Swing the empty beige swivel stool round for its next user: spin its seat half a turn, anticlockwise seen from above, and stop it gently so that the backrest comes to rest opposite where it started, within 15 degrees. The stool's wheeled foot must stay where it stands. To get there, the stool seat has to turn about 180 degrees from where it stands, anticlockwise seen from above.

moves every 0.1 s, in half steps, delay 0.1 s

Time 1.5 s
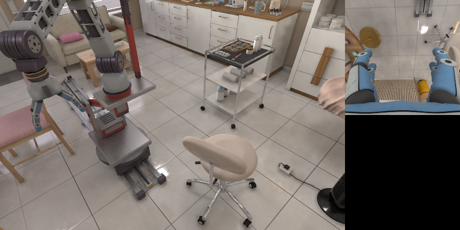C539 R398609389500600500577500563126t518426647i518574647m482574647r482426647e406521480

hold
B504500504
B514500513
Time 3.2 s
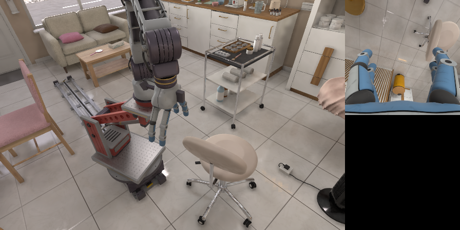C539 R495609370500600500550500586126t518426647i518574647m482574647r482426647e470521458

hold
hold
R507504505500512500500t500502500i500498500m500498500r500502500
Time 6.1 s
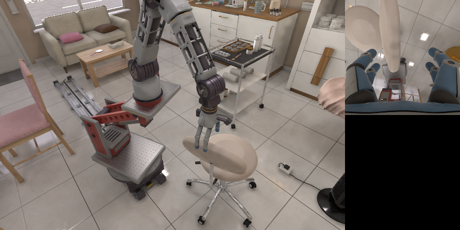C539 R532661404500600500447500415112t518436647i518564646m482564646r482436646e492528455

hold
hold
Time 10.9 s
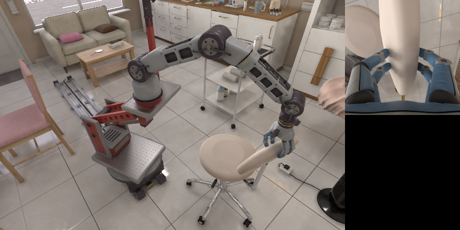C539 R613686408500600500549501413054t518465646i518536647m482536647r482465647e542575448

R583502564500460498500
R578502569500460498500
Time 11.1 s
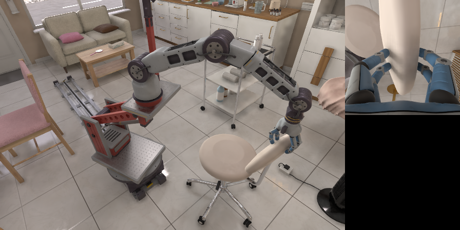C539 R622686414499600501561501421054t518465646i518536647m482536647r482465647e547581452

R571502574500458498500
R566502579500458498500
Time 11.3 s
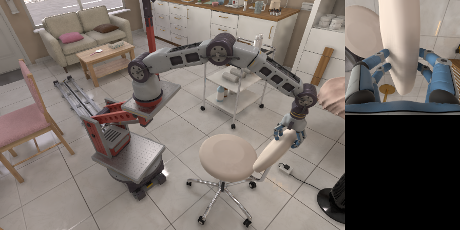C539 R630686421500600501572501430054t518465646i518536647m482536647r482465647e551586456

R561502586498460498500
R553502590498460498500
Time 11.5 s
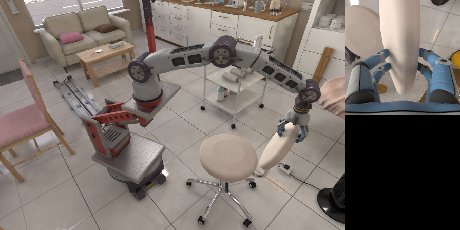C539 R637686429500600501581501442054t518465646i518536647m482536647r482465647e554590460

R546502595500458498500
R540502596500458498500
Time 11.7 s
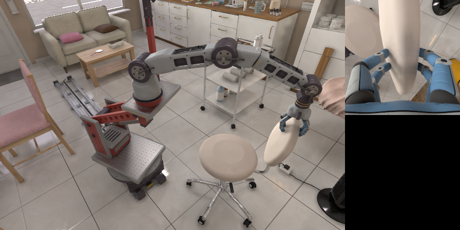C539 R642686438500600500589500454054t518465646i518536647m482536647r482465647e557594465

R533502600500460498500
R525502601500460498500
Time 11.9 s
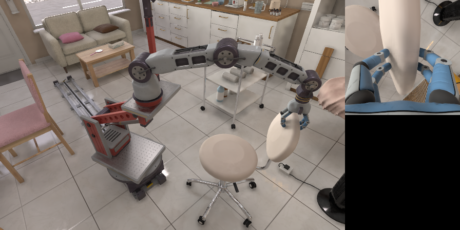C539 R647686448500600500595500468054t518465646i518536647m482536647r482465647e559596471

R517504603500458500500
R509504604500458500500
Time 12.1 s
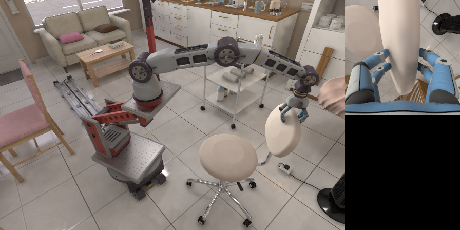C539 R649686458500600500598500482054t518465646i518536647m482536647r482465646e561596476

R501504606502460498500
R493504605502460498500
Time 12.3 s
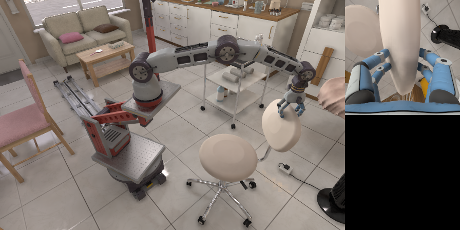C539 R650686469499600500600501498054t518465646i518536647m482536647r482465647e561595482

R485504605500460498500
R478504602500460500500
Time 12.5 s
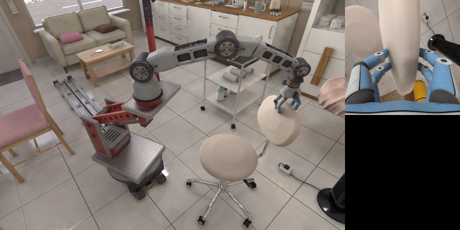C539 R650686479500600500599500512054t518465646i518536647m482536647r482465646e561591487

R470504599502460500500
R463504596502460500500
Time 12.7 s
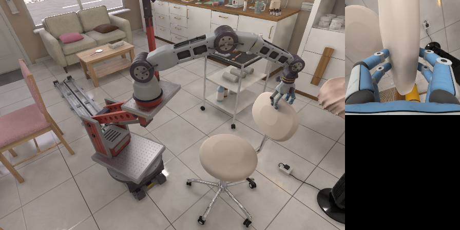C539 R648686490500600500596501527054t518465646i518536647m482536647r482465646e560587493

R455504596500458498500
R450506593500458498500
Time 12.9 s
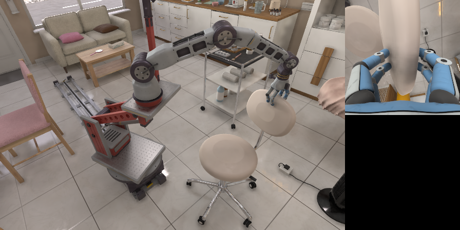C539 R644686500499600500591500540054t518465646i518536646m482536647r482465646e559583498

R443506586502460500500
R441506578502464500500
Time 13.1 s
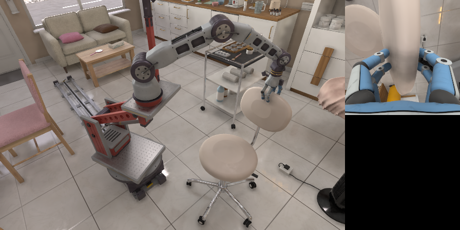C539 R639686509500600499584500554054t518465646i518535646m482536647r482465646e556577504

R439506568502466500500
R442506560502468500500
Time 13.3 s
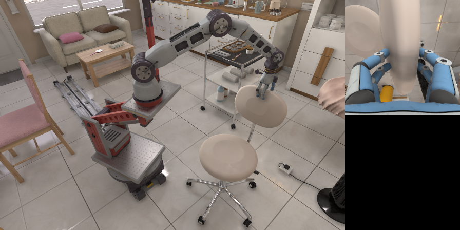C539 R633686517500600500576500565054t518465646i518535646m482535647r482465646e554573508

R448506548502474500500
R456506537502478500500
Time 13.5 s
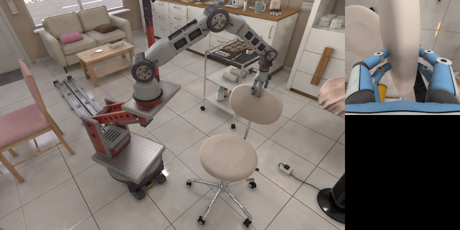C539 R627686524500600500568500574054t518465646i518535646m482535647r482465646e551568512

R466506527502484500500
R475506519502490500500
